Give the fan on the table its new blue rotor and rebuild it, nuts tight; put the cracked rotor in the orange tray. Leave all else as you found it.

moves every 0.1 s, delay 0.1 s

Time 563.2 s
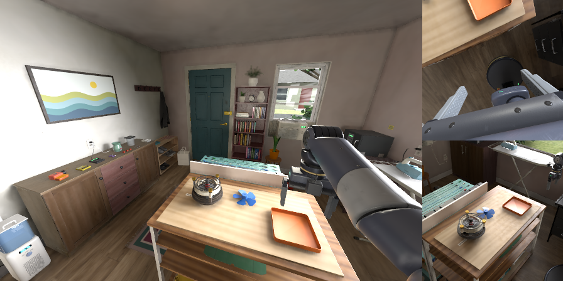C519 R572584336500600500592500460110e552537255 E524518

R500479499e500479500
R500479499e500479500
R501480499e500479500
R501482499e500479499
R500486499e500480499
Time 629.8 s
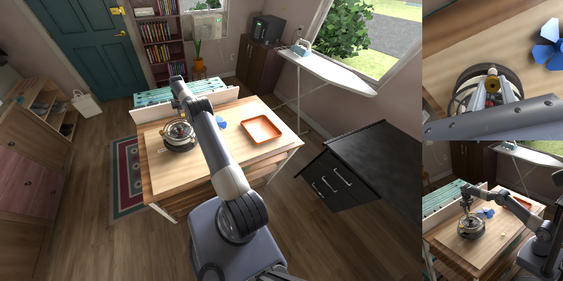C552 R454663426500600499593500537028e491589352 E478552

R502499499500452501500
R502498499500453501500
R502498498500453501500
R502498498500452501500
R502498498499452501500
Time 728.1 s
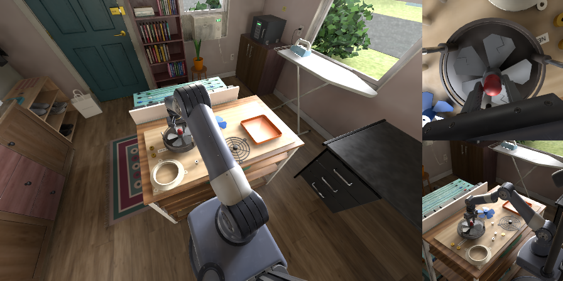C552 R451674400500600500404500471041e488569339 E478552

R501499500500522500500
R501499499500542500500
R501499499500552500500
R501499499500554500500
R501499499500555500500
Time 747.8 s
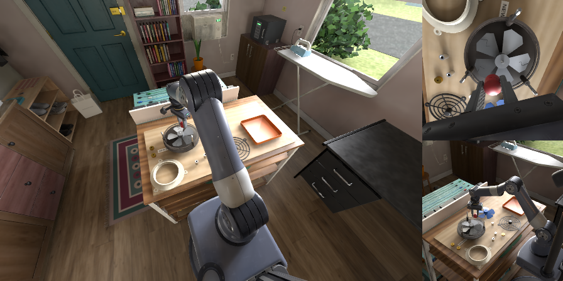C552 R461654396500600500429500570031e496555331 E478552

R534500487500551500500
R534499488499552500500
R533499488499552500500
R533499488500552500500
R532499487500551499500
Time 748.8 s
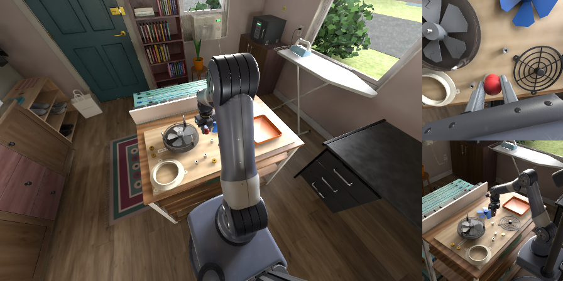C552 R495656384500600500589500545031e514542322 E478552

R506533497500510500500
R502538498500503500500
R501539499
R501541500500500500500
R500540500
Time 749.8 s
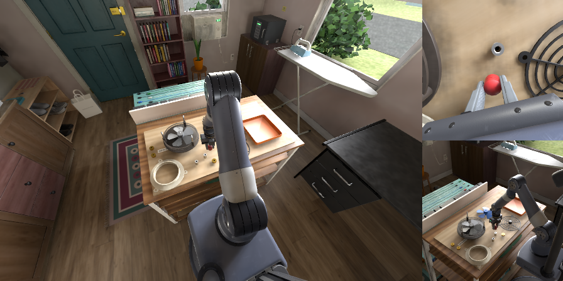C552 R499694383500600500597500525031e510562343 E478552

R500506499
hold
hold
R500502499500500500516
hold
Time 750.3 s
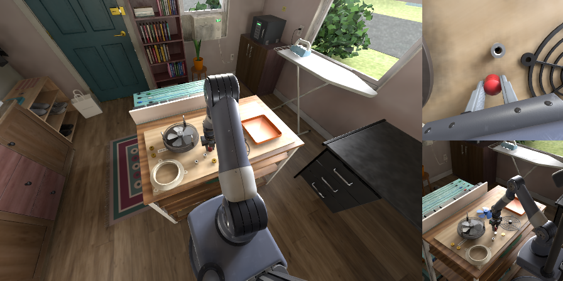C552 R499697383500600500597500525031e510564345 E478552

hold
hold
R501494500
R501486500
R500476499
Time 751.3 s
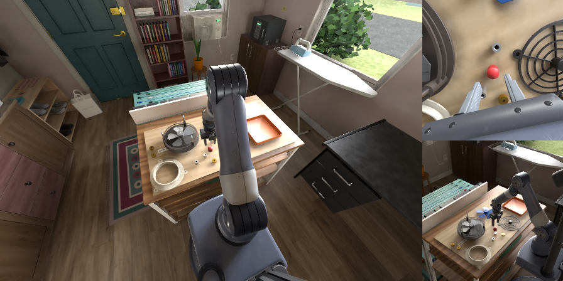C552 R499679383500600500597500525047e512552335 E478552

R498459500
R494463502500499500500
R485471505500497500511
R472481510500495500500
R461491514500493500500
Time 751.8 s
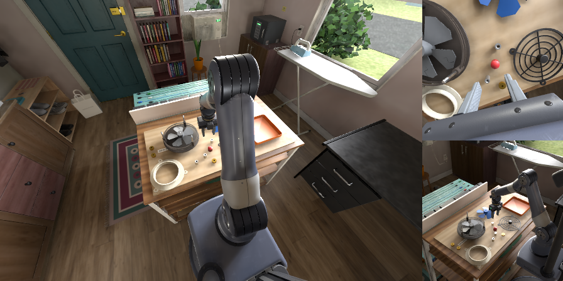C552 R496658384500600501596500527053e513543324 E478552

R455497517500492500500
R452500517500491500500
R451500517500491501500
R452500517500492501500
R452500518500492500500
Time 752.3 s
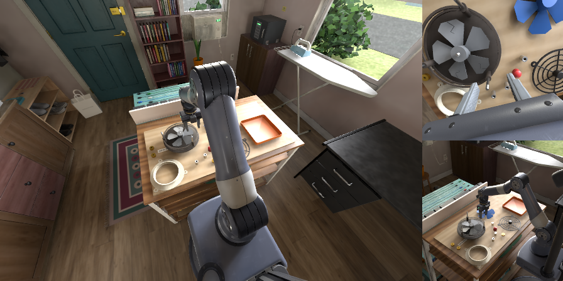C552 R472656392500600500591500541058e502550329 E478552

R458505515500492500500
R467512512500494501500
R481520507500496501500
R492527502
R498527500
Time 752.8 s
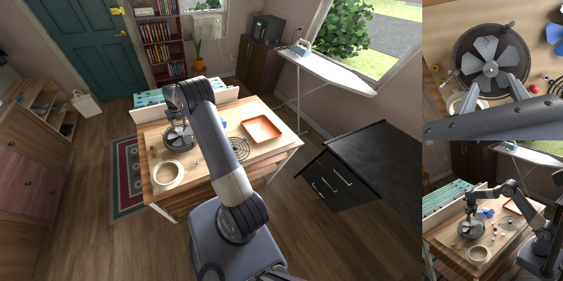C552 R451661400500600499586500552058e490563336 E478552

R501519500
R501509500
R502503499
R501500499
hold
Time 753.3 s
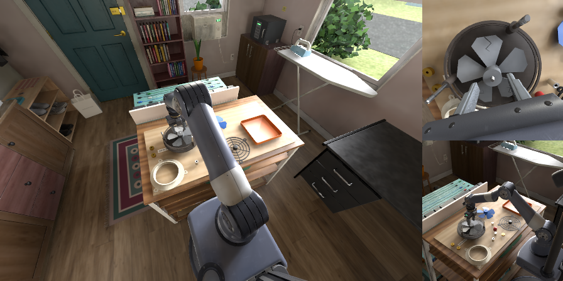C552 R451670400500600500585500552058e489567339 E478552

hold
hold
R501504499
R501509499
R501513499
R501515499501500500500
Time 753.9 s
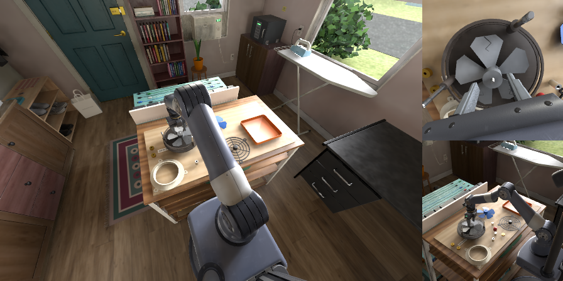C552 R451673400500600500585500552058e488568339 E478552

R501513499
R501509499
R501504500
hold
hold
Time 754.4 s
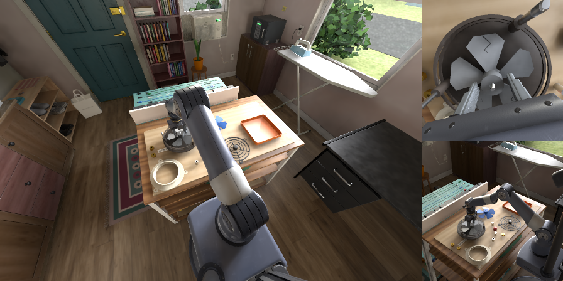C552 R451679400500600500585500552058e487571341 E478552

R501499499500500500496
hold
R501499499500500500496
R501499499500500500496
hold
R501499500500500501496
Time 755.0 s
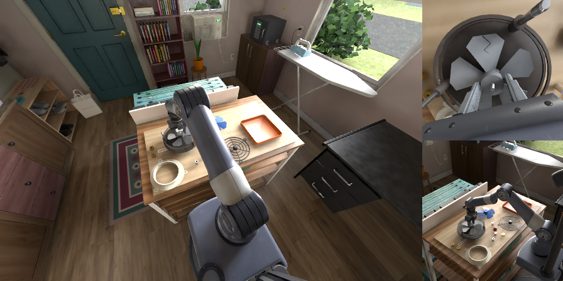C552 R451678400500600500585500552050e487571341 E478552

hold
R501499499500500500496
hold
R501499500500500500496
R501499500
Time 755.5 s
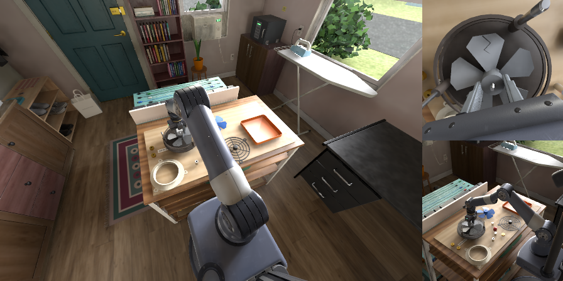C552 R451678400500600500585500552041e487571341 E478552

R501499500500500500496
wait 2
R501492500
R501484500
R501474499
R501467499
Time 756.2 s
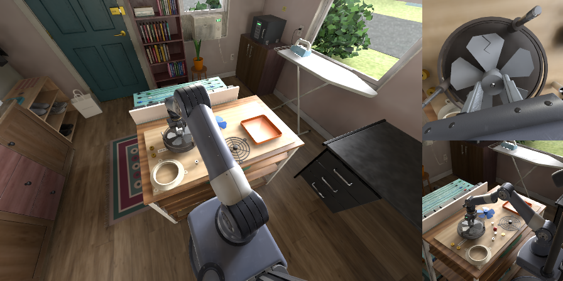C552 R451674400500600500585500552041e488570340 E478552

R501465499
R501466500
R501465500
R503466500
R512473501500502500500
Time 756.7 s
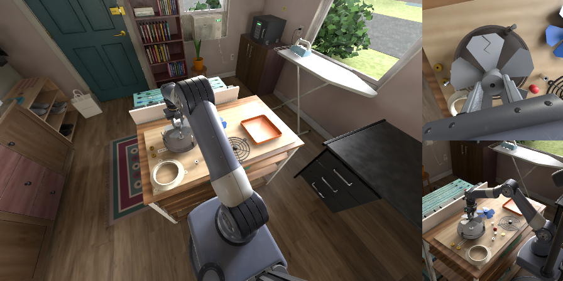C552 R451656400500600500585500552041e491562335 E478552

R524479504500504500500
R538488506500507500500
R548494508500509500500
R554498510500510500500
R555500510500510500500
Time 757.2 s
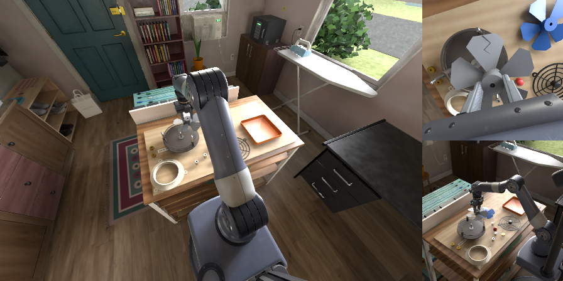C552 R469649403500600500591500542041e500555333 E478552

R554499509500510500500
R555499509500510500500
R554500509500510499500
R554501510500510499500
R553504510501510500500
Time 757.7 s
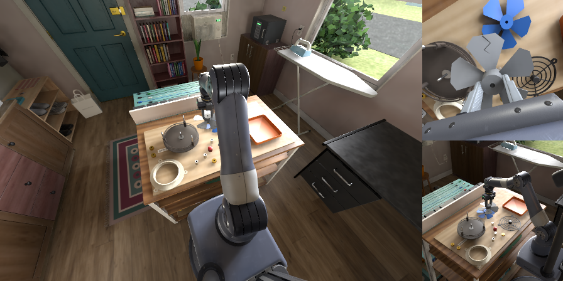C552 R498649410500600500597500524041e513553335 E478552

R554508509501510500500
R553511509500510500500
R552513509500510500500
R552515509500510499500
R552516509500510499500
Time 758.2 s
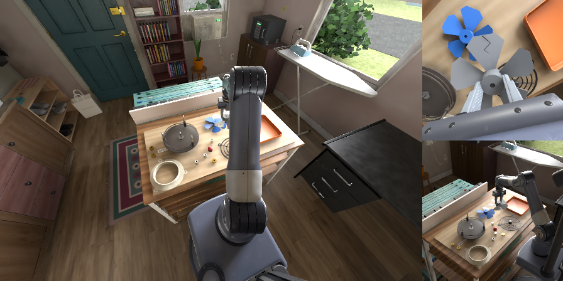C552 R524654415499600500600501507041e526556340 E478552

R551515509500510500500
R552515509501510500500
R552515509501510500500
R551515509500510499500
R551516509500510499500
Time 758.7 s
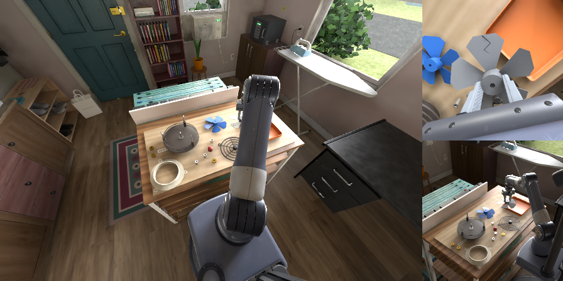C552 R552663421500600500599500488041e540565347 E478552

R552516509500510500500
R552515508501510500500
R550515508501510500500
R544517507500508500500
R537522507500507499500
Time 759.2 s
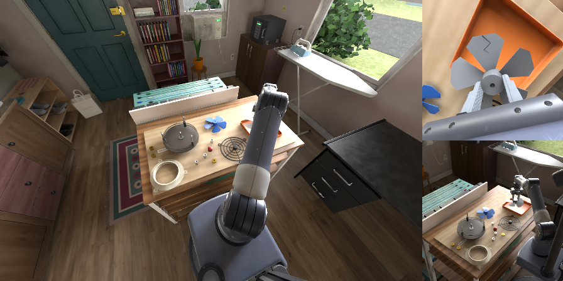C552 R582673427499600500595501467041e555582352 E478552

R524528504500505499500
R511530501
R503527500
R500520500501500500500
R499512499
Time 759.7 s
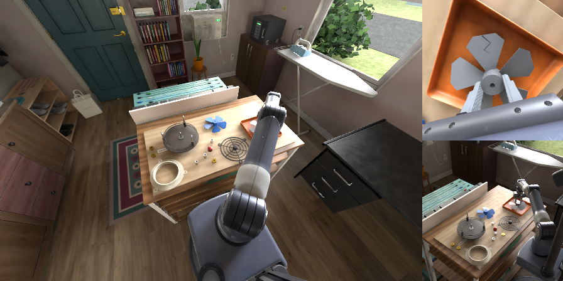C552 R591687429500600500593500462041e562599356 E478552

R499505499
R499501499
hold
hold
R499502499500500500517
hold
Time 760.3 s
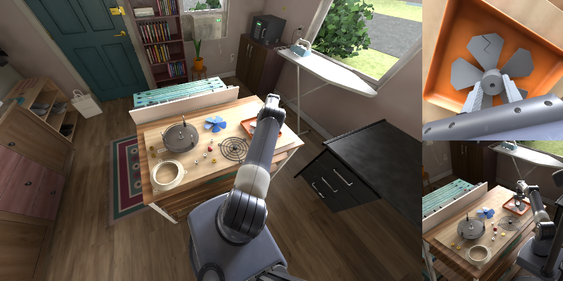C552 R591691429500600500593500462041e562601356 E478552

R500500499
hold
R500495499
R499490499
R495484499
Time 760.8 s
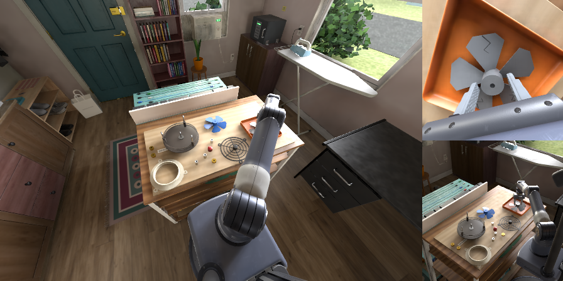C552 R591691429500600500593500462058e562601356 E478552

R487481501500498500500
R475484504500495500500
R462491505500493500500
R454496506500492500500
R449498508500492500500
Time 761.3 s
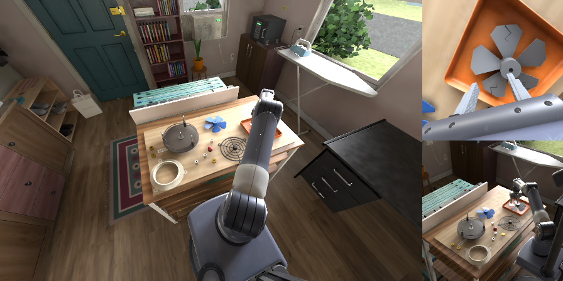C552 R578683431500600500595500469058e556593356 E478552

R447499508500491500500
R447498508500491500500
R448498508500491500500
R448500508500491500500
R448500507500491500500
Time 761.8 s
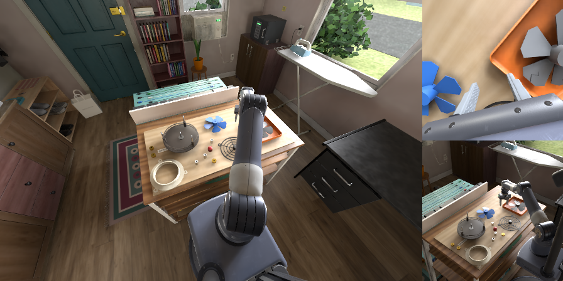C552 R550683436500600500599500486058e541589359 E478552

R448499508500491501500
R449499508500491501500
R449499507501491500500
R450499507501491500500
R455501507500492500500
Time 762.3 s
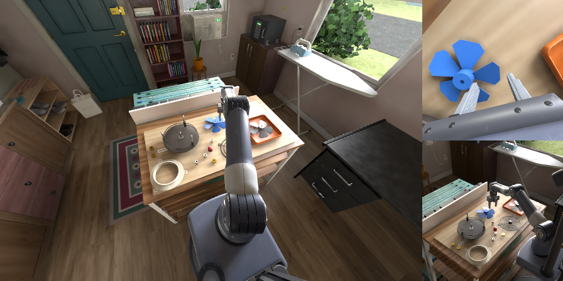C552 R522683440500600501600500503058e526592361 E478552

R466503506500494501500
R478503503500496501500
R490501501500498500500
hold
hold
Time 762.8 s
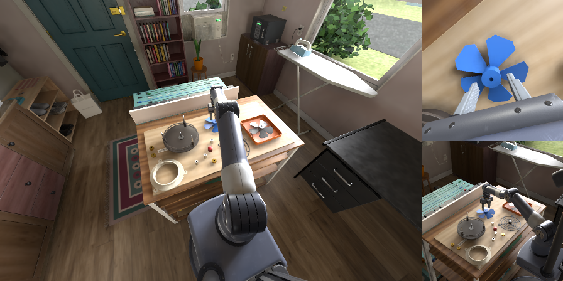C552 R508685442500600500599500511058e518599362 E478552

R500499499
hold
hold
hold
R500499498
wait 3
R500503500
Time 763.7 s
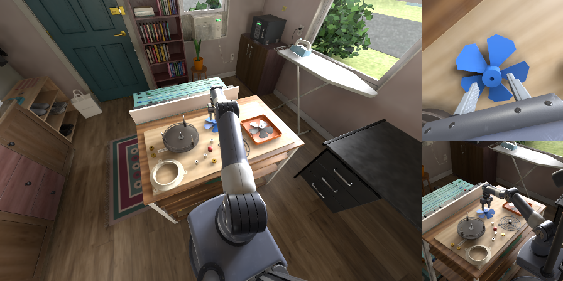C552 R508684442500600500599500511058e518599362 E478552

R499507499
R499511499
R500513499
R500512499
R500508499
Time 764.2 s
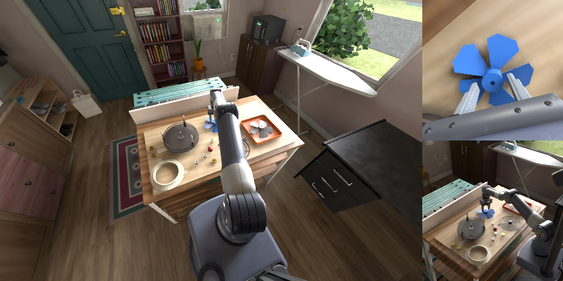C552 R508689442500600500599500511058e517602363 E478552

hold
hold
R501499499500500500496
hold
R500499499501500500496
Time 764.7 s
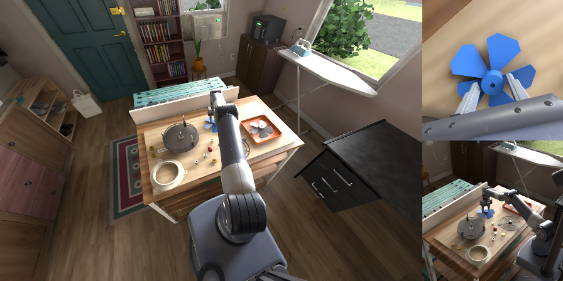C552 R508691442500600500599500511054e517603363 E478552

hold
R500499499500500500496
hold
R501499500500500500496
R500499499
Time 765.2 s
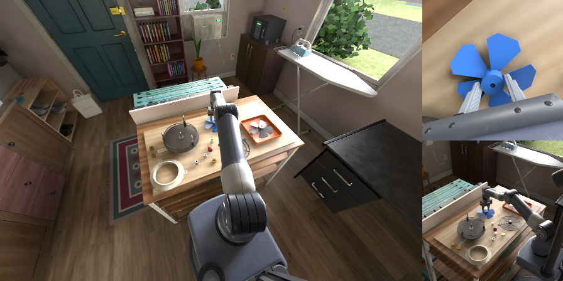C552 R508691442500600500599500511043e517603363 E478552

R500500499500500500496
R500499499
R500499499500500501496
hold
hold
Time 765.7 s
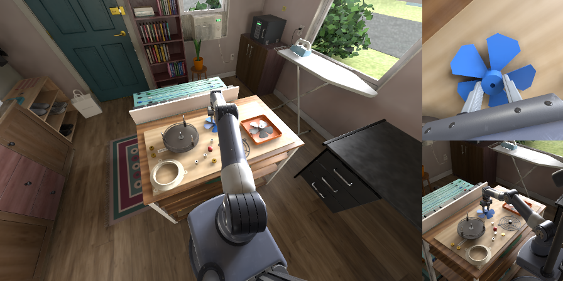C552 R508691442500600500599500511040e517603363 E478552

hold
R500492499
R500484499
R501474499
R500467499
R496461497500498500500
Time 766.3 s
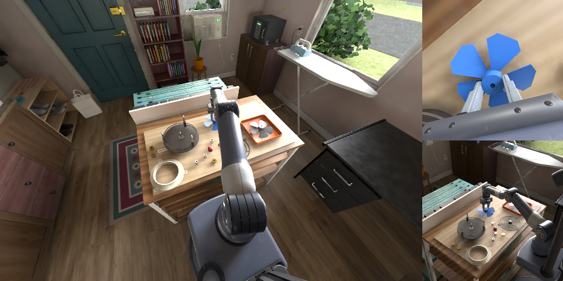C552 R508684442499600500599501511040e518599362 E478552

R492458493500496499500
R487455489500495499500
R482453486500494500500
R478454483500492501500
R474459480500492500500
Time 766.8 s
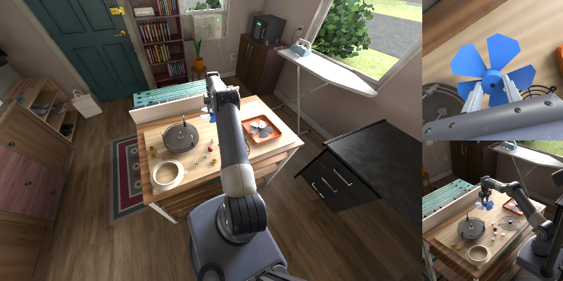C552 R501660437500600501598500520040e515582356 E478552

R469470477500492500500
R464481473500492500500
R460491470499492500500
R457496468499492500500
R454499467500492500500
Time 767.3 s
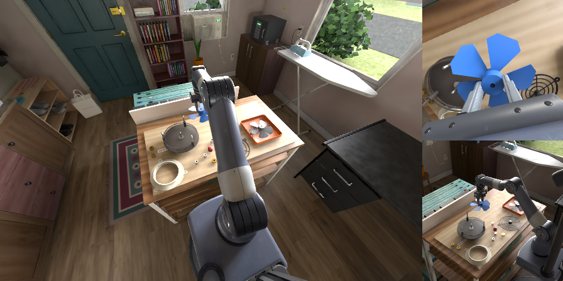C552 R482649423500600500594500535040e507567346 E478552

R455499467500493501500
R455499467500492501500
R457499468500492500500
R462504471500493500500
R469511477500495500500
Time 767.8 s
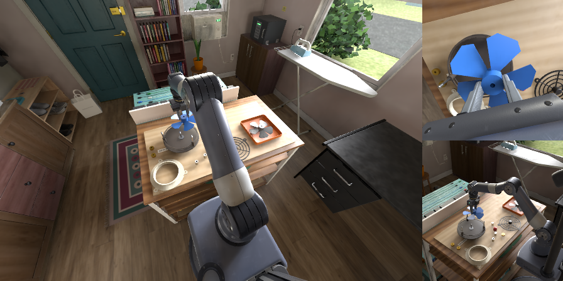C552 R458649405500600501587500548040e496560336 E478552

R481521486500497501500
R492528493
R499524497
R501516499500500500500
R501507499
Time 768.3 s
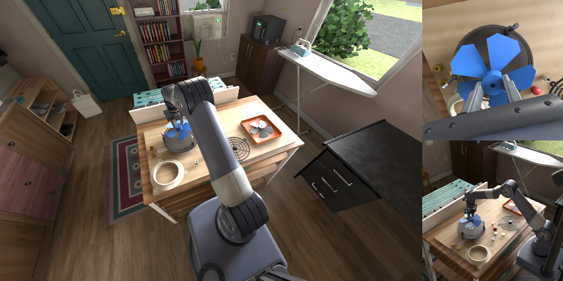C552 R450661400500600500586500552040e490562335 E478552

R501501500
hold
hold
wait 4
R502499500
hold
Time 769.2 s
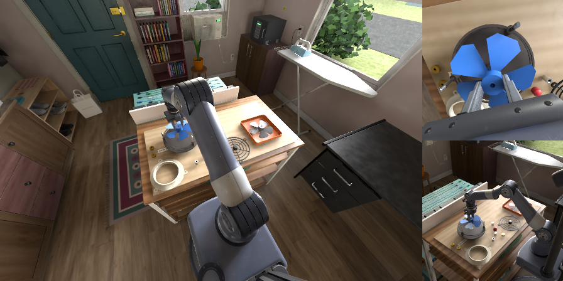C552 R451662400500600500586500552040e490563336 E478552

hold
hold
R501501499
R501504499
R501508499
R501510499
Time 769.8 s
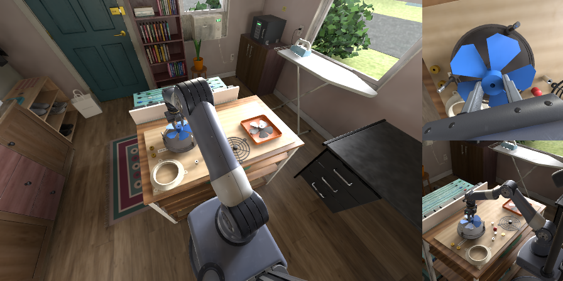C552 R451663400500600500586500552040e490564336 E478552

R501509499
R501506499
hold
hold
hold
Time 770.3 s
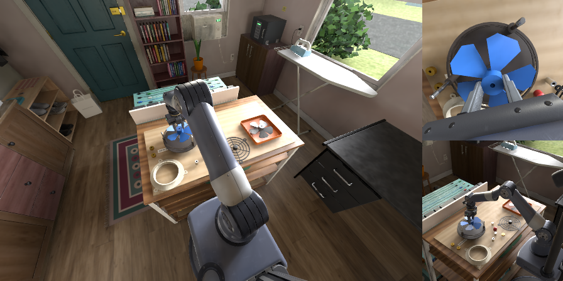C552 R451667400500600500586500552040e489565338 E478552

R501502499
R500507499
R500512500
R501515500
R501516499
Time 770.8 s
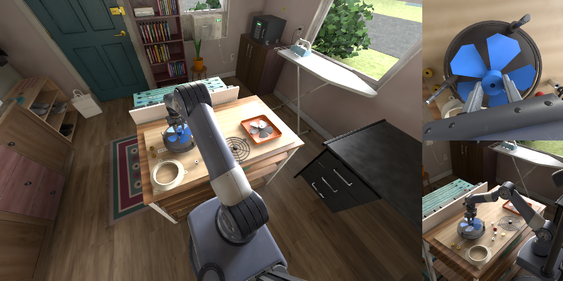C552 R451672400500600500586500552040e489567339 E478552

R501515499
R501512499
R501508500
R501503500
hold
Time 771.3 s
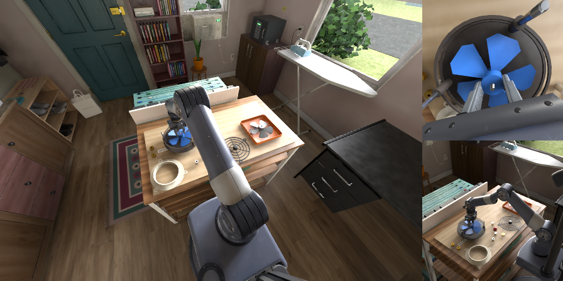C552 R451678400500600500586500552040e487571341 E478552

hold
R501501499500500500518
hold
hold
hold
R501494499
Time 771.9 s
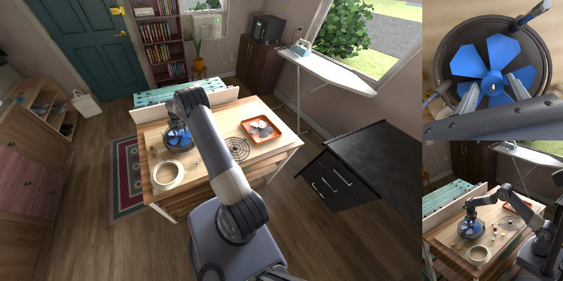C552 R451679400500600500586500552058e487571341 E478552

R501486500
R501475500
R501464500
R503460498500500500496
R507462497500501500500
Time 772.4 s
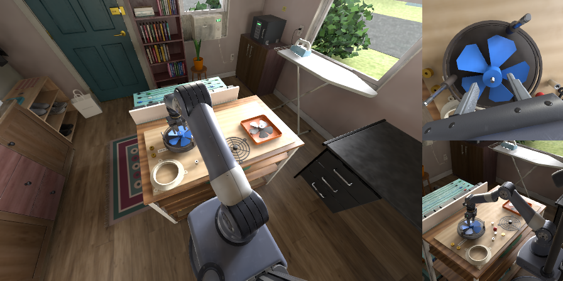C552 R451669400500600500586500552058e489566338 E478552

R517470493500503500496
R530481489500505500496
R541491485500507500496
R546497483499508500497
R549499482499508500500
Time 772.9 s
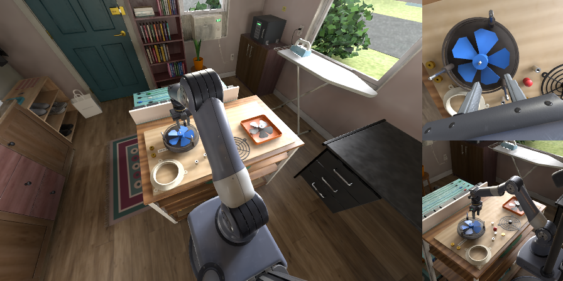C552 R463656396500600501589500546048e497554331 E478552

R551499481500509500500
R550499481500509500500
R549500482500508500500
R544505484500507499500
R534512487500506499500
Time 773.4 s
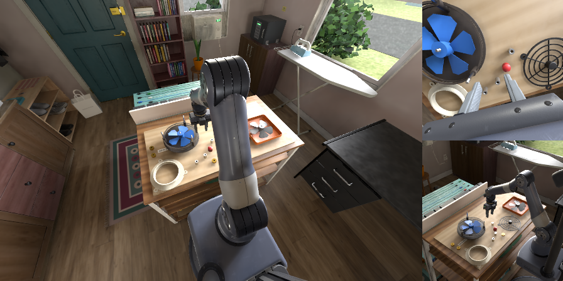C552 R489656387499600500595501531047e511544324 E478552

R521521492500504500500
R510530496500502500500
R503536499
R500538500
R500536499
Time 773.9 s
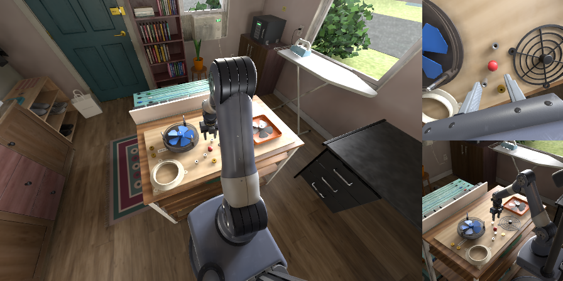C552 R499669383499600500597500525047e514547329 E478552

R501536499
R501529499
R500519500
R500509500
hold
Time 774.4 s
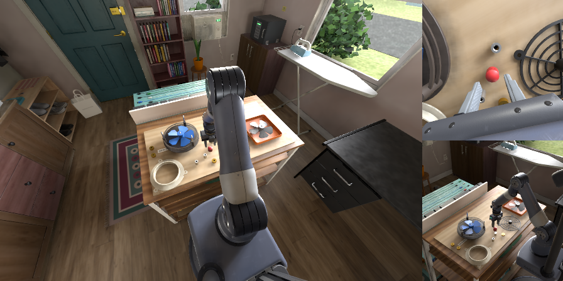C552 R499686383500600500597500525047e511556339 E478552

R501500499
hold
hold
R500503499
R500507499
R500511499
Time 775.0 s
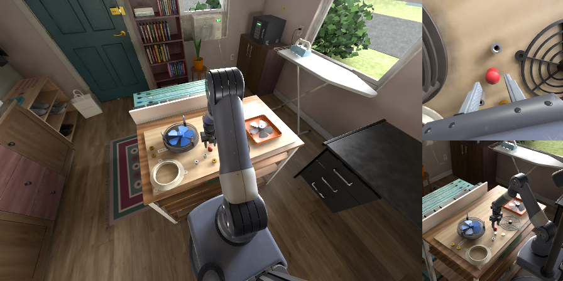C552 R499688383500600500597500525047e511557340 E478552

R501514499
R501515499
R501514500
R500511500
R500507499
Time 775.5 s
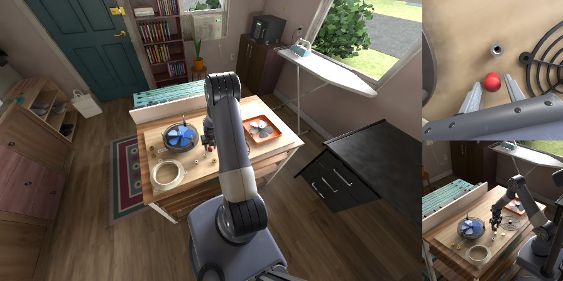C552 R500696383500600500597500525047e510562344 E478552

R500503499
hold
hold
R501499500500500500492
hold
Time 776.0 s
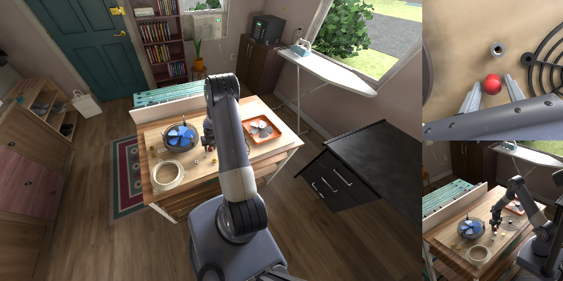C552 R499697383500600500597500525046e510564345 E478552

R501499499500500500492
hold
R500499499500500500492
hold
hold
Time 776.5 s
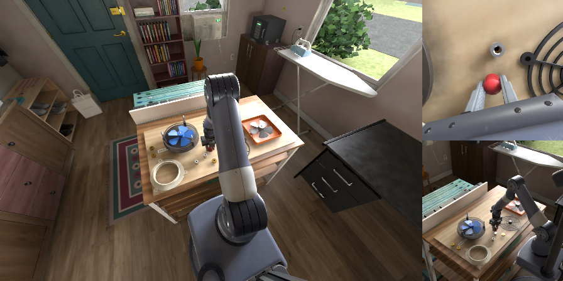C552 R499697383500600500597500525031e510564345 E478552

hold
R501493500500500500492
R501485500
R501476499
R500470499
R500466499
